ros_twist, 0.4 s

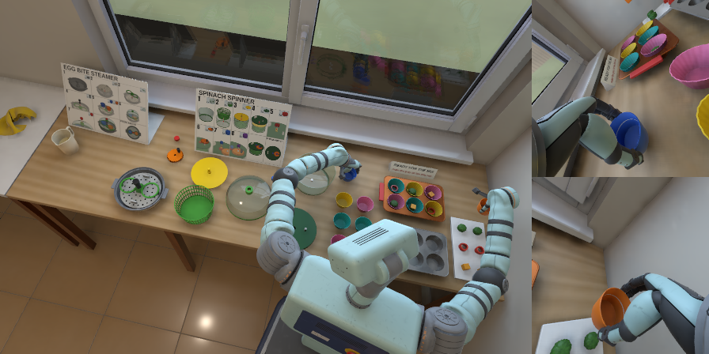R 689 -402 165, -2 -2 -100, 87 -49 -1, 58, tips 13 5 104, 18 76 105, 3 75 105. L 662 132 52, 0 0 -100, -71 71 0, 61, tips 13 -4 105, 17 -80 107, 3 -75 105. Base. Camera -237 154 1354, 47 20 -86, 44 -90 3

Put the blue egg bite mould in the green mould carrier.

right_twist: {linear: {x: 0.000, y: 0.001, z: 0.014}, angular: {x: -0.02, y: 0.02, z: 0.00}}
right_gripper: {position: 0.043}
right_thumb: {thumb_x: 0.000, thumb_y: 0.000, thumb_z: 0.000}
right_index: {index_x: 0.000, index_y: 0.000, index_z: 0.000}
right_middle: {middle_x: 0.000, middle_y: 0.000, middle_z: 0.000}
left_twist: {linear: {x: -0.094, y: -0.098, z: 0.131}, angular: {x: 0.00, y: 0.00, z: 0.00}}
left_gripper: {position: 0.046}
left_thumb: {thumb_x: 0.000, thumb_y: 0.000, thumb_z: 0.000}
left_index: {index_x: 0.000, index_y: 0.000, index_z: 0.000}
left_middle: {middle_x: 0.000, middle_y: 0.000, middle_z: 0.000}
cmd_vel: {linear: {x: 0.000, y: 0.000}, angular: {z: 0.000}}
